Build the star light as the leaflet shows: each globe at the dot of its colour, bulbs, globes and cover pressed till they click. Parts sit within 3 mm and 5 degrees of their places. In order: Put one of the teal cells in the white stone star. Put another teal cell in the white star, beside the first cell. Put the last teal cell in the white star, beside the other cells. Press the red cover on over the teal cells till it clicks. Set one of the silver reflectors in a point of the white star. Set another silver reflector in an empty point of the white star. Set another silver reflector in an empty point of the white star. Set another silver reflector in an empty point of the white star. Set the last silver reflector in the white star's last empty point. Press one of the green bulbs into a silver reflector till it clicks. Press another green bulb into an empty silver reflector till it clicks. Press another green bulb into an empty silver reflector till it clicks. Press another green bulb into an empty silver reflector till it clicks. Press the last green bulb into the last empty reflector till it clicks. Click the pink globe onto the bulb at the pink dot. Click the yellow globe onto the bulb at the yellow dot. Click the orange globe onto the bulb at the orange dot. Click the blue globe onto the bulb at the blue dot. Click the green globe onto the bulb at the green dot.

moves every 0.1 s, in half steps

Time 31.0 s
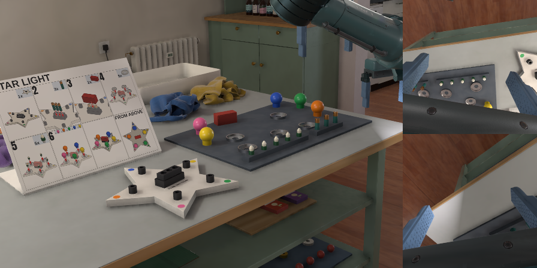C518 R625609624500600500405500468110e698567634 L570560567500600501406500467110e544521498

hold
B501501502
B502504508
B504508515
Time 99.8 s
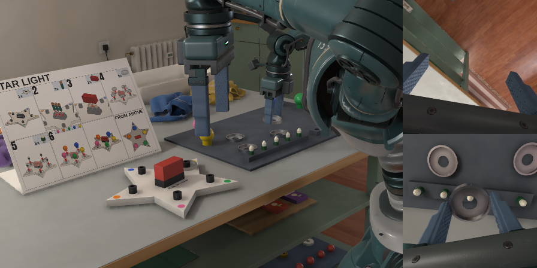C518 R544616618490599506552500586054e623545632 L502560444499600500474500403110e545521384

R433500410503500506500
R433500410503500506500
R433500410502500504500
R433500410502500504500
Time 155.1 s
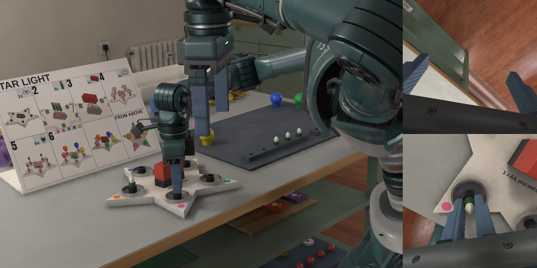C518 R481629538500600500502500600015e526576598 L502560444499600500474500403110e545521384

R500514500
R500520500
R500524500
R500526500
R500518500
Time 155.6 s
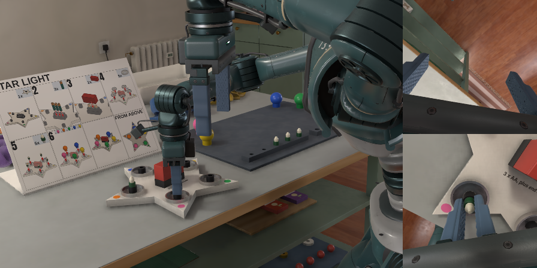C518 R481630538499600500502500600015e526577598 L503560444499600500474500403110e545521384

R500510500
R500502500
R500494500
hold
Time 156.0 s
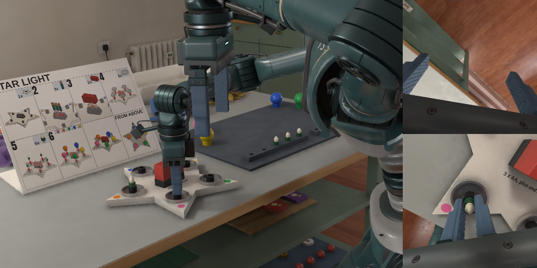C518 R481630538500600500502500600015e526577598 L502560444499600500474500403110e545521384

hold
hold
R500494500500500500517
hold
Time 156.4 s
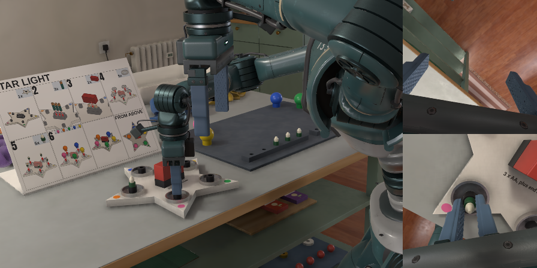C518 R481630538499600500502500600022e526577598 L502560444499600500474500403110e545521384

hold
R500500500
hold
hold
R500488500
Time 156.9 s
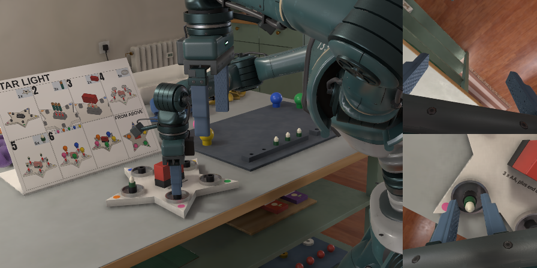C518 R481629538500600500502500600032e526576598 L502560444499600500474500403110e545521384

R501468501
R511450512
R526444531
R542454552
